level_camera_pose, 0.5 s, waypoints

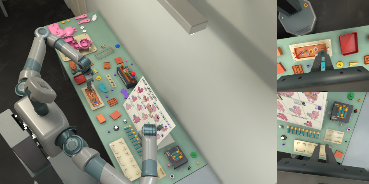R 102 1453 606, 0 100 0, 53 0 -85, 22. L -302 1553 1149, 1 100 1, -48 0 88, 13. Base. Camera 2421, 3 81 58, 100 -4 0
R526863401500600500553500415022 L424888537501600501452500588013 B500500500

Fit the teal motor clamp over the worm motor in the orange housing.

R526863402 L424891537501600501452500588000
